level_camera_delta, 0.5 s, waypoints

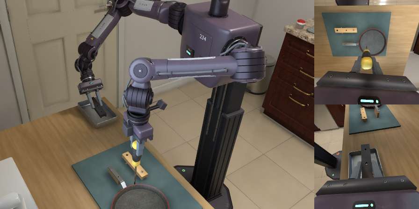R -222 968 1268, 38 68 -63, -86 0 -52, 29. L -11 751 767, 0 100 0, 51 0 -86, 29. Base. Camera 1042, 4 60 80, 100 -7 0

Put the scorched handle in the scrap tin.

R495502513501500500471 L500500500500500500472 B500500500
